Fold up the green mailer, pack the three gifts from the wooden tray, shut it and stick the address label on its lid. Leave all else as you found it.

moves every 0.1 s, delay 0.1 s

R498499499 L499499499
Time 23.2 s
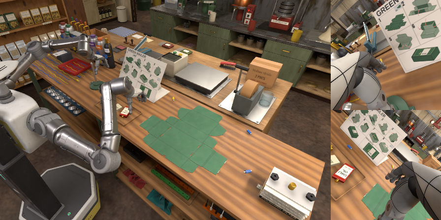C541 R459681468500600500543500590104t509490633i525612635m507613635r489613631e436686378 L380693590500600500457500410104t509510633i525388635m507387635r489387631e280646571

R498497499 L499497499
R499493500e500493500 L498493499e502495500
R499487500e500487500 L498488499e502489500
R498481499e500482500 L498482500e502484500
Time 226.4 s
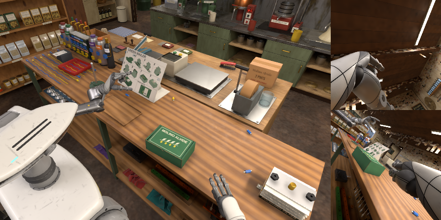C541 R558715345489585552482447583038t530605601i529652609m505666610r481656605e545668220 L451650484599504517494599509074t509510633i516388634m506453580r489457571e334672425

L486494513494488495500e483471502
L487501513493487498500e484470502
L487506513492486500500e485470501
L488512511491486503500e487472500
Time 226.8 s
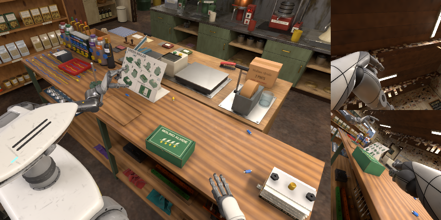C541 R558715345489585552482447583038t530605601i529652609m505666610r481656605e545668220 L446649490595502532498600500074t509510633i516388634m506453580r489457571e329663426

L488518509491486505500e487471499
L487522507491486508500e489472499
L486525505491486510500e491473499
L485528502490487511500e491473498
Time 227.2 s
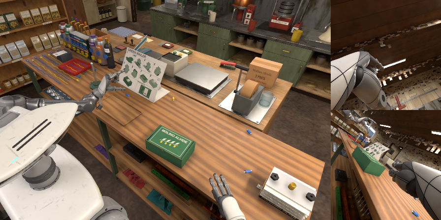C541 R558715345489585552482447583038t530605601i529652609m505666610r481656605e545668220 L439660495584517551490598484074t509510633i516388634m506453580r489457571e322648425

L484529499490488512500e493475498
L484530497491489513500e494477498
L484529495492490513500e496477499
L484527492492492512500e496480498
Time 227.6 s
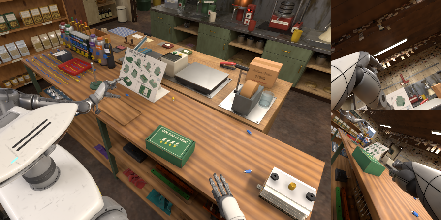C541 R558715345489585552482447583038t530605601i529652609m505666610r481656605e545668220 L432673495571538560477592469074t509510633i516388634m506453580r489457571e320639424

L484525491492493512500
L484523490493494512500
L486520490494495511500
L487518490494495509500
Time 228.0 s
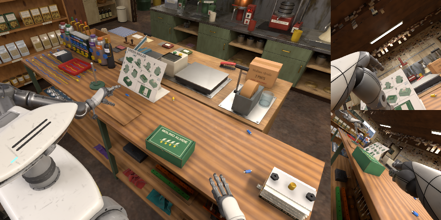C541 R558715345489585552482447583038t530605601i529652609m505666610r481656605e545668220 L426684491557554561466584457074t509510633i516388634m506453580r489457571e318631423

L489514491495496508500
L490511492496498507500
L493508494497499505500
L495505496498499503500
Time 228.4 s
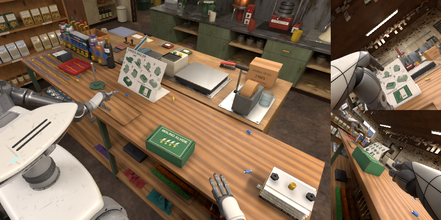C541 R558715345489585552482447583038t530605601i529652609m505666610r481656605e545668220 L421690488549563560461577451074t509510633i516388634m506453580r489457571e318627423

hold
hold
L499499499
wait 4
L500499499
hold
hold
hold
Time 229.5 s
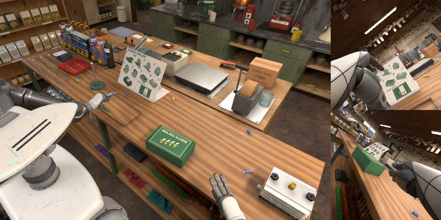C541 R558715345489585552482447583038t530605601i529652609m505666610r481656605e545668220 L421691487548564560460577450074t509510633i516388634m506453580r489457571e318627423

B500501500
B500504500
B500508500
B500513500
L498500500 B501518500
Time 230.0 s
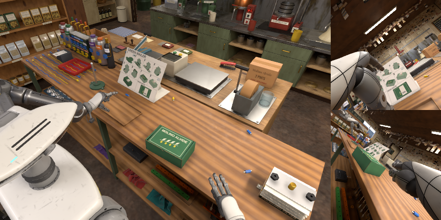C541 R557715346489585552482447583038t530605601i529652609m505666610r481656605e542668222 L420691488548564560460577450074t509510633i516388634m506453580r489457571e316627425

L498500500500500500500 B501523499
B501527499
B501531500
B501535500
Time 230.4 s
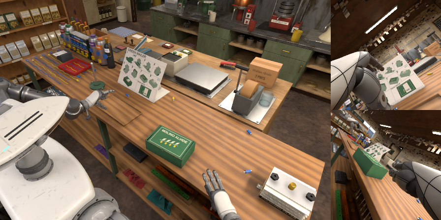C541 R550715352489585552482447583038t530605601i529652609m505666610r481656605e536668227 L413691494548564560460577450074t509510633i516388634m506453580r489457571e310627430

B501539500
B501543499
B502547499
B502550499
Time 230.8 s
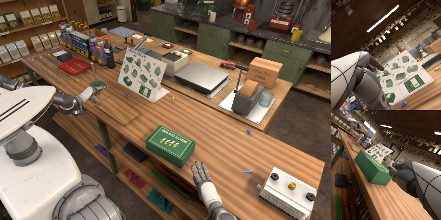C541 R538715362489585552482447583038t530605601i529652609m505666610r481656605e524668237 L401691504548564560460577450074t509510633i516388634m506453580r489457571e298627440

B502554500
B502557500
B502560499
B502563499
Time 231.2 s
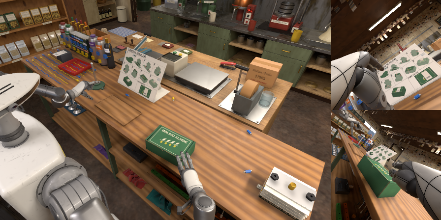C541 R518715379489585552483447583038t530605601i529652609m505666610r481656605e502668256 L382691521548564559460577450074t509510633i516388634m506453580r489457571e276627460

B502566499
B502568499
B502569499
B502572500
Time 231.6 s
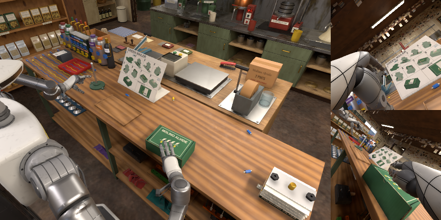C541 R500715395489585552483447583038t530605601i529652609m505666610r481656605e486668269 L364691537548564559459577450074t509510633i516388634m506453580r489457571e260627474

B502574500
B503575499
B503576499
B503577499
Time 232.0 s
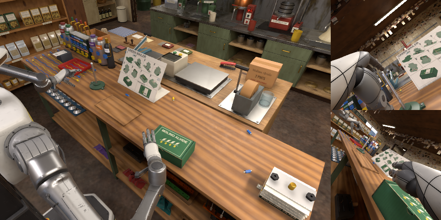C541 R477715415489585552483447583038t530605601i529652609m505666610r481656605e462668289 L341691557549564559459577450074t509510633i516388634m506453580r489457571e237627494

B502577499
B502578499
B502578499
B503577499
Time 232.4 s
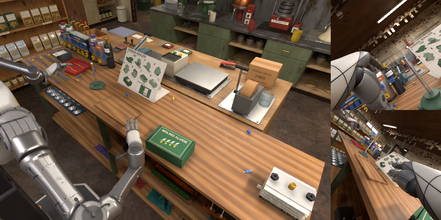C541 R449715439489585552483447583038t530605601i529652609m505666610r481656605e431668316 L314691582549564559459577450074t509510633i516388634m506453580r489457571e207627522

B503577499
B503575499
B502575499
B502574499
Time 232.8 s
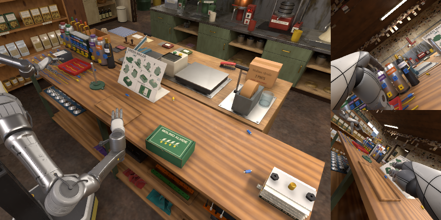C541 R428715457490585552483447583038t530605601i529652609m505666610r481656605e413668332 L293691601549564559459577450074t509510633i516388634m506453580r489457571e189627538

B502572500
B503570500
B502568499
B502565499
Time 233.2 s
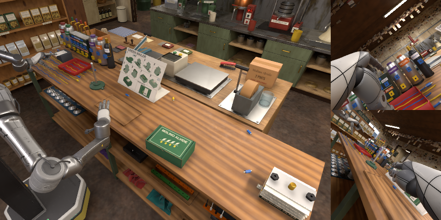C541 R402715480490585552483447583038t530605601i529652609m505666610r481656605e384668357 L267691623549564559459577450074t509510633i516388634m506453580r489457571e161627563

B502563499
B502560499
B502557499
B502554500
